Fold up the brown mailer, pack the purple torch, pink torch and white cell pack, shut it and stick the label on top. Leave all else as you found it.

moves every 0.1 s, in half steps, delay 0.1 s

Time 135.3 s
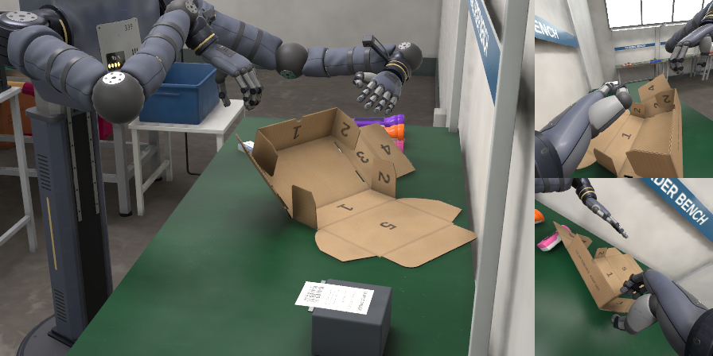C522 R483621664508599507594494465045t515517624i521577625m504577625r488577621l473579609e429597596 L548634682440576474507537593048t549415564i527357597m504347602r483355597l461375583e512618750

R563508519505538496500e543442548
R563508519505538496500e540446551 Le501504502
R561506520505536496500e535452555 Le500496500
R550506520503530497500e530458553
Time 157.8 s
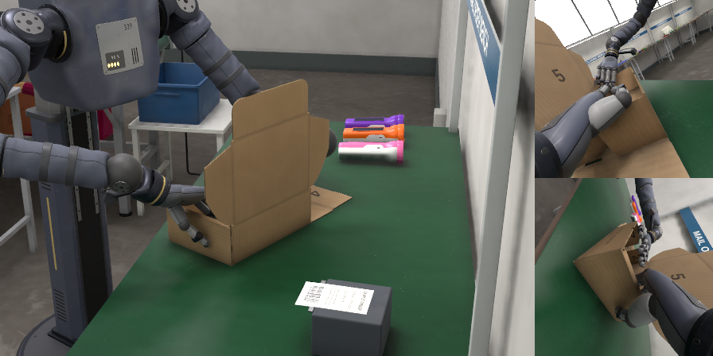C522 R467670594551583478557486581024t515535623i521576625m504573625r487570622l472572610e355612575 L490677641457587474550546573049t546416564i527357597m504347602r483355597l461375583e490647738

Rt504526489r501496499l500499500
Rt505523490m500494499
R507500508i500493498r500496499
Rt505520491m500496499l500498500
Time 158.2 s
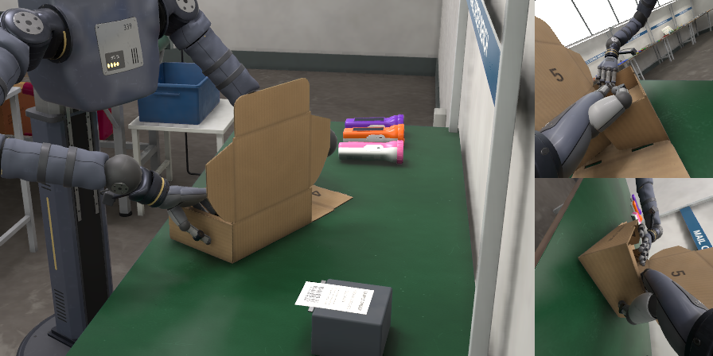C522 R466670593550583478557487581004t514545621i521564623m504565623r488567621l473572609e355612575 L490676641457587474550546574049t547416564i527357597m504347602r483355597l461375583e490647738

R508502510i499493499m500496499r500498500
Rt505521490r500498500
Rt505522489i499493498m500495498l500498500
R508502510t505523489i500492498m500495498r500498500
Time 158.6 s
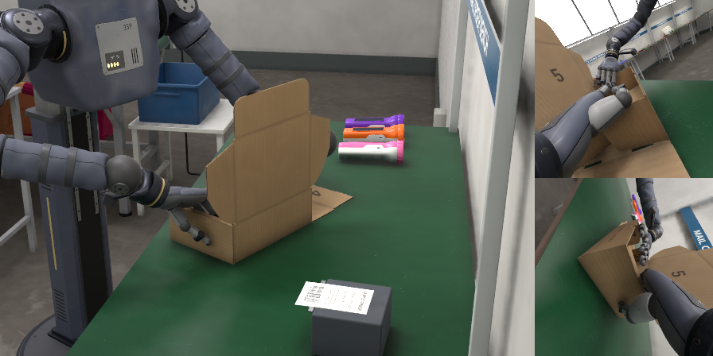C522 R466671593550584478557487581004t514544621i520563624m504564624r488565621l473570609e355612575 L490677641457587474549546574049t547416564i527357597m504347602r483355597l461375583e490647738

R507504508
R505506509t506523489i500493498m500495498r500498499l500498500
R505506509r500497499
R506510511l500498500
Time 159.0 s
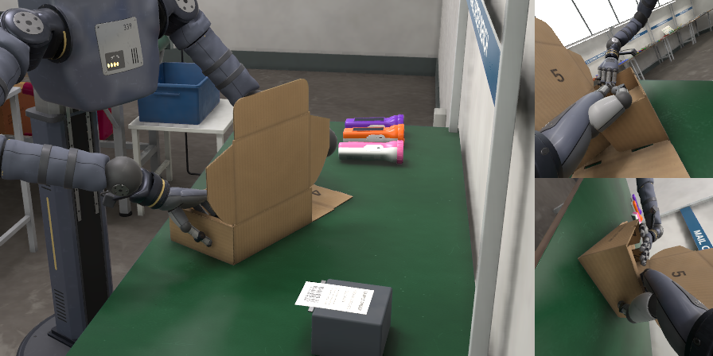C522 R466671593551583478557487581004t514545622i521563624m504564624r488565621l473568609e355613575 L490677641457587474549546574049t547416564i527357597m504347602r483355597l461375583e490647738

R508512510m500494498l500498499
hold
R505512509l500498500
Rl500499500
Rt507522489
Rl500499500 Lt499500500
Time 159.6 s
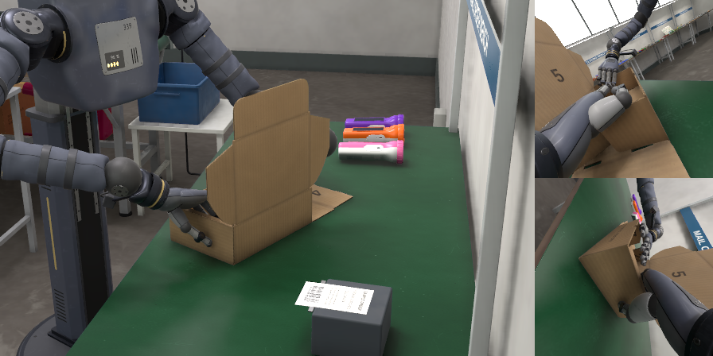C522 R466671593551583478557486581004t514544622i521563624m504564624r487564621l472566609e355613575 L490677641457587474549546574049t546416563i527357597m504347602r483355597l461375583e490647738

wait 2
L499514503t500500501
R505510507 L499504503
R504508505t508522489 L500494500
Rt508521490 L500486500
R501506504m501493497 L500480500
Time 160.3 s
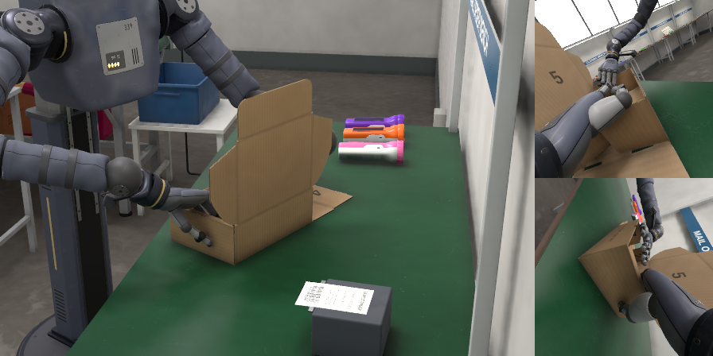C522 R467671594551583478557486581004t514545622i521563624m504564624r487565621l473566609e355613575 L490676641457586474549547573049t547416564i527357597m504347602r483355597l461375583e490647739

R499506503r500496499 L500480500t500500499
R498506501 L502488499
hold
R498506501 L499500498
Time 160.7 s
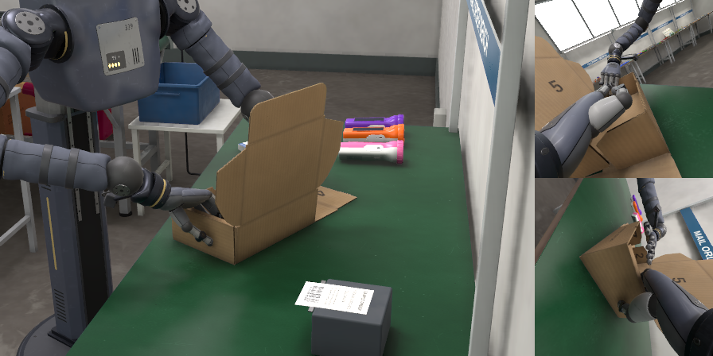C522 R467671594551583478557487581003t515545622i521564624m505564624r487564621l473566609e355613575 L490672641456586473549548573049t546416563i527357597m504347602r483355597l461375583e490647740

R500500500500500500500 L500500500
Rt506520491i500491498m500491497l499498500
hold
hold
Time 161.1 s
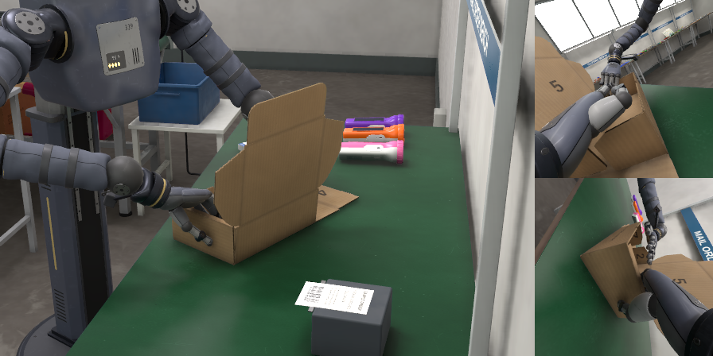C522 R467671594551583478556487581003t516546622i521565624m505564624r487564621l473566609e355613575 L490672641456586473549548573049t546416563i527357597m504347602r483355597l461375583e491647739

Rt506521490i499490497m500491496r501496499l500498500
hold
R498504501
R496508501 L499502498
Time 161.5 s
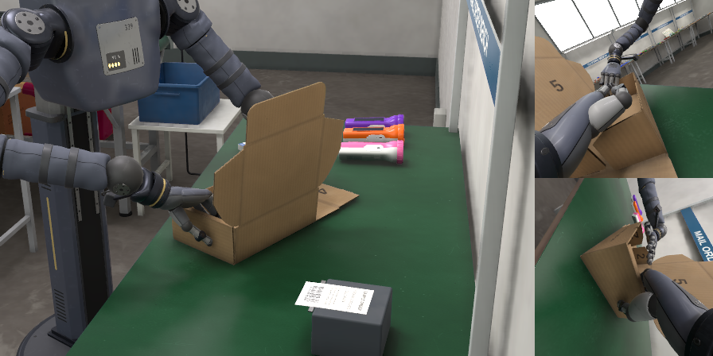C522 R467671594551583478556487582003t516546622i521565624m504564624r488564621l472565609e355613575 L490672641456586473549548573049t546416563i527357597m504347602r483355597l461375583e491647739

R496508501503500501500m500490495r500496498 L499502498502500499500
hold
hold
R499514503
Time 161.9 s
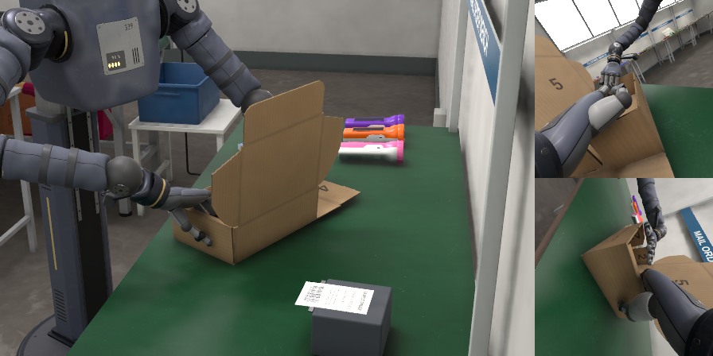C522 R467671594551584479556487581003t515546622i520565624m504564624r488563620l472564609e355613575 L490672641457586474549547573049t546416563i527357597m504347602r483355597l461375583e491647739

R499520503499502503500t505514494i500493498m501491496r500497499l501500500
R498524501497502503500t504511496i500496499m501493497r500498499
R498530501498500505500t504509496i500497499
R496534500t502511495i500496499m500497500r500500501l500499500
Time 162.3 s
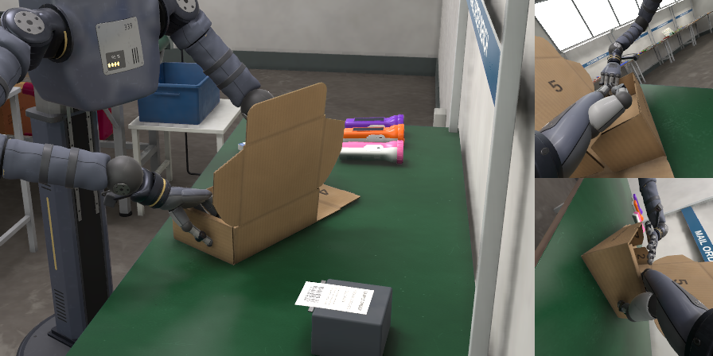C522 R467671594551583477557488581004t515545622i520565624m504564624r487564620l472565610e355613575 L490672641457586474549547573049t546416563i527357597m504347602r483355597l461375583e491647739

R496538500500500504500t502510496i500497499m500498500r500501501
R496536500498498505500t502509497
R497540499t503508498i501498500m500498500r501499500
R497544499495498504500t503507498 L503502497501500502500
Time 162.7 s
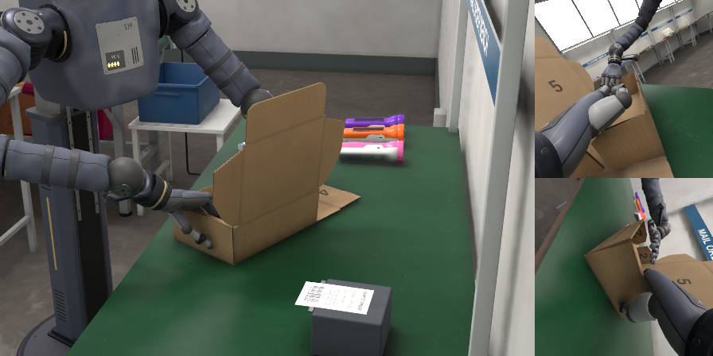C522 R467673594549584477557490581005t513545622i520565624m504564624r487565621l472565610e356613575 L490672641457586474549547573049t546416563i527357597m504347602r483355597l461375583e491647739

R497548499
Rr500499500
hold
Rt504507498
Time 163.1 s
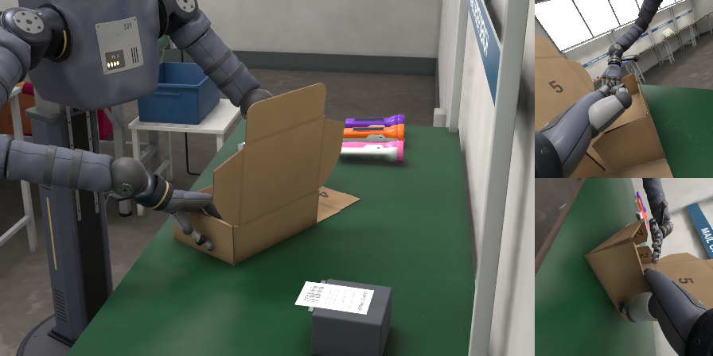C522 R467674594547585476558490581005t512544623i521565625m504564625r488564621l472564610e357614575 L490672642456586474549547573049t546416563i527357597m504347602r483355597l461375583e491647739

hold
R497544497494498500500
R497544497r500499500
hold
L509502501
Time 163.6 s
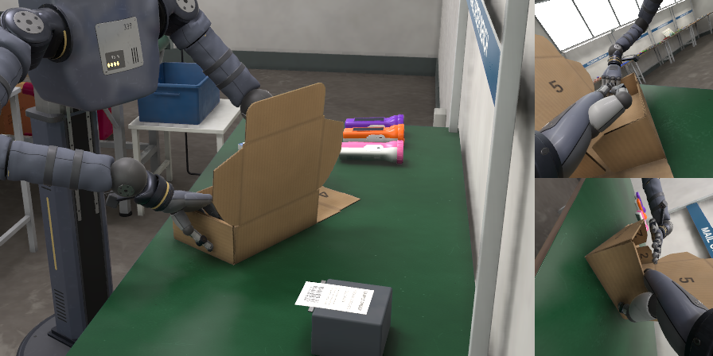C522 R467674594547585477558490581006t512543623i521565625m504564625r488564621l472564610e357614575 L490672641456586474549547573049t546416563i527357597m504347602r483355597l461375583e491647739

R497540497494498500500 L531492525503502490500
R497536497496500500500 L555480550505504483500
R499534498 L568474562506504481500
R499530498496498500500 L569476564508504480500
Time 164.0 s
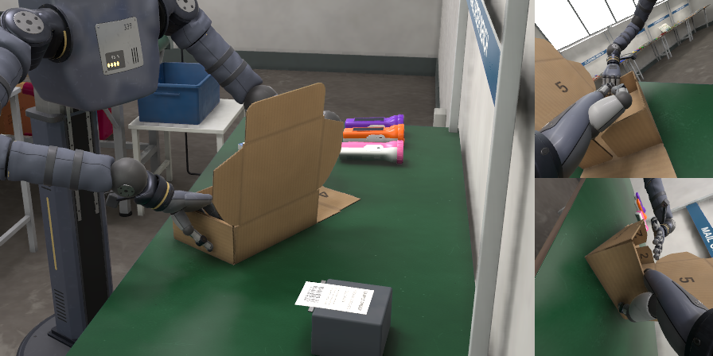C522 R467674594547586478558489581006t512543623i521565625m504564625r488564621l472564610e357614575 L496669648462589475553543573049t546416563i527357597m504347602r483355597l461375583e494644743

R499526498497498499500 L569476564508504480500
R500522500497500499500 L567476565508506480500
R500522500497500499500 L564476564508506480500
L563478562509504479500
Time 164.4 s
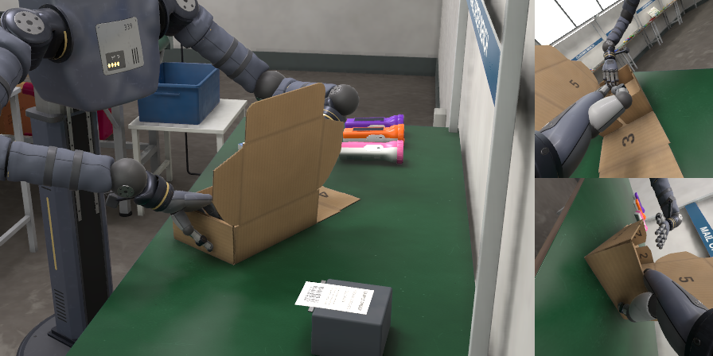C522 R467674595547586478558489580006t512543623i521564625m504564625r488563622l472564610e357614575 L511664663476595481561530573049t546416563i527357597m504347602r483355597l461375583e500637753

L560486557513502478500
L553492551518502479500
L547498547522502479500
L543504542526500478500
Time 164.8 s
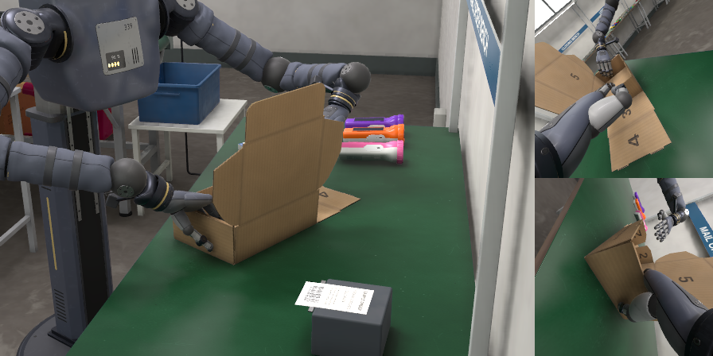C522 R467674595547585478558489580006t512543623i521564625m504564625r488563622l472564610e357614575 L526660678493599492567510574049t546416563i527357597m504347602r483355597l461375583e505628760

L541506540528500477500
L541506542528500477500
L543508542525500476500
L543506542525500476500
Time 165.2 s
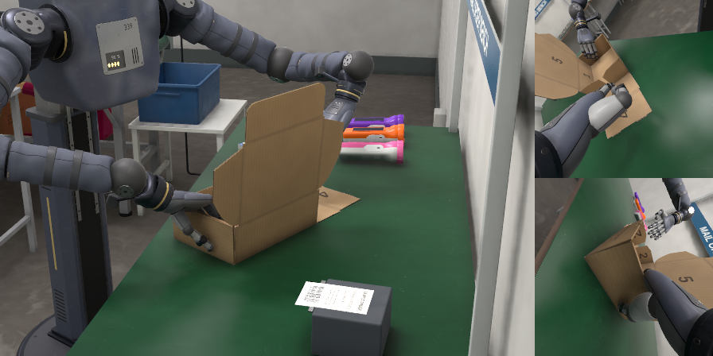C522 R467674595547585478558489580006t512543623i521564625m504564625r488563622l472564610e357614575 L534661687509599510567486573049t546416563i527357597m504347602r483355597l461375583e507623761

L541506542526500478500
L541508540526500478500
L542508540526500478500
L540506539524500478500
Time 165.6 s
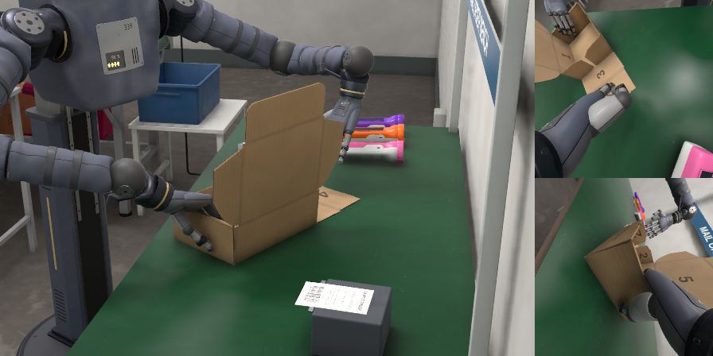C522 R467674595547585478558489580006t512543623i521564625m504564625r488563622l472564610e357614575 L545662699529591531561458567049t546416563i527357597m504347602r483355597l461375583e509619763

L524506523516500486500
L508504505
hold
hold
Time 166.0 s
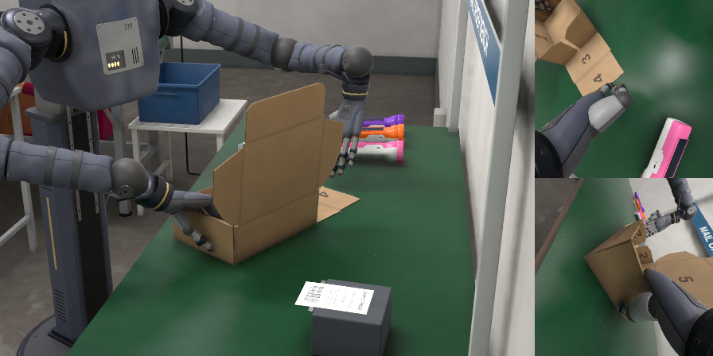C522 R467674595547585478558489580006t512543623i521564625m504564625r488563622l472564610e357614575 L549662704536585539557447563049t546416563i527357597m504347602r483355597l461375583e509618764

hold
hold
L502502495
L502504495
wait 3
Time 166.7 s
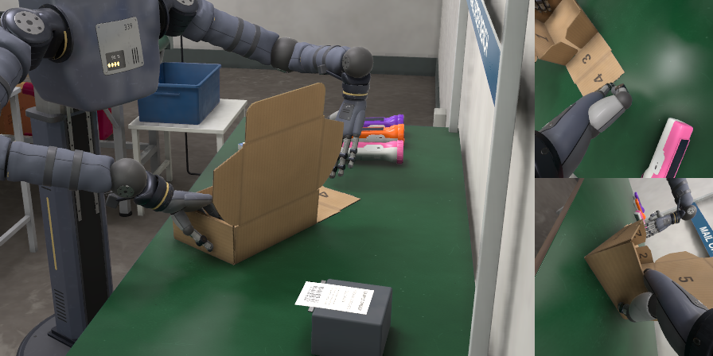C522 R467674595547585478558489580006t512543623i521564625m504564625r488563622l472564610e357614575 L549662703536585539557447563049t546416563i527357597m504347602r483355597l461375583e509618763

L500520496
L498536494
L497536492
L497526492
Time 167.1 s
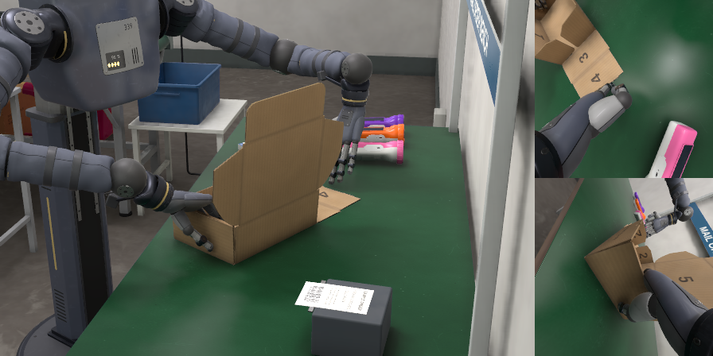C522 R467674595547585478558489580006t512543623i521564625m504564625r488563622l472564610e357614575 L549667703536585539557447563049t546416563i527357597m504347602r483355597l461375583e509619763

L491514488
L485508482m500500499
L483508477m501498498
L483510478501500502500m501496495
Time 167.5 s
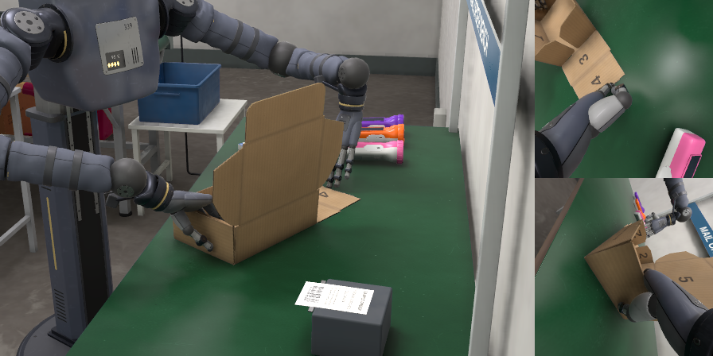C522 R467674595547585478558489580006t512543623i521564625m504564625r488564622l472564610e357614575 L547668700536585538557448564047t546416563i527357597m504350605r483355597l461375583e508621762

L491522488493500509500m500491489
L501534497485502518500m499489489
L505540502480502522500m498489489
L503542501479502523500m497489489
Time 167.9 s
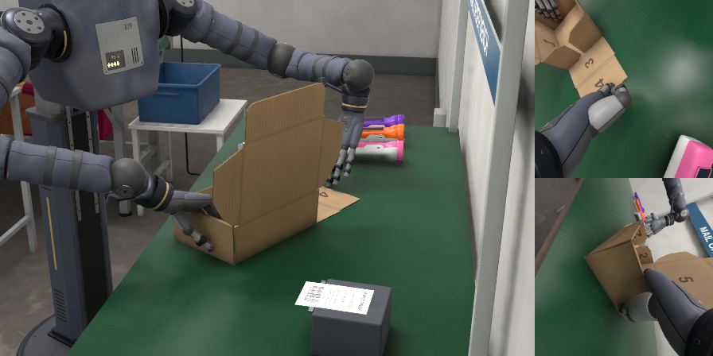C522 R467674595547585478558489581006t512543623i521564625m504564625r488563622l472564610e357614575 L546671700527592529561461569044t546416563i527357597m505355611r483355597l461375583e507622763

L499540498479502523500
L498538494480502520500m497489489
L497528491480502520500m497489489
L493520488478502521500
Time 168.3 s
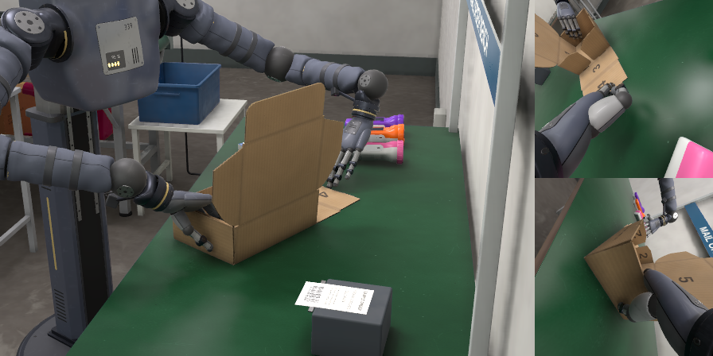C522 R467674595547585478558489581006t512542623i521564625m504564625r488563622l472564610e357614575 L547678701510599510566486574044t546416563i527357597m504357612r483355597l461375583e505624765

L489510483479502523500m498489489
L489500481478502521500m499489489
Rr500499500 L487490477479500518500m501488490e501504491
L485488478481502518500m501488490
